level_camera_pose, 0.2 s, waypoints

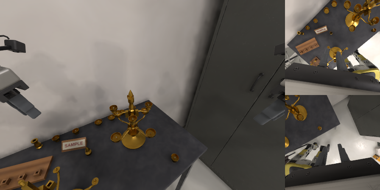R 307 190 196, -7 98 19, 95 0 32, 35. L -291 188 214, 7 98 19, 93 0 -36, 24. Base. Head 1 33. Camera 558, 0 54 84, 100 0 0
R577547299493598519595500532035 L427547304507598519593500464024 B500500500 E500500

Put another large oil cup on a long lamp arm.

L427547303507598519593500464024 B500500445 E499500
